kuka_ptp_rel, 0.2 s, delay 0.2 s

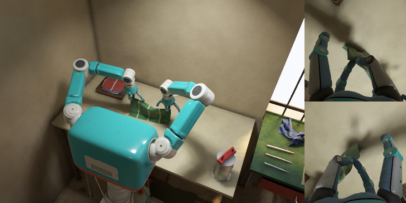R joints 126 48 -114 109 -71 58 73, 461 -132 147, 17 -1 -99, -99 -2 -17, 0, tips 0 -8 121, 75 0 121, 0 4 119, -76 0 122. L joints 100 50 -80 109 -87 82 81, 457 120 146, 16 0 -99, 99 2 16, 0, tips 0 3 121, 75 0 122, 0 -8 120, -76 0 121. Torso joints 334. Base. Camera -716 -554 1460, 64 29 -71, 41 -91 0

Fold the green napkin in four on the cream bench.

R: PTP_REL {A1 1.23, A2 -0.10, A3 -0.36, A4 -0.55, A5 -2.29, A6 -0.65, A7 1.62}
L: PTP_REL {A1 0.82, A2 0.23, A3 0.04, A4 -0.65, A5 -2.29, A6 -0.23, A7 -0.81}
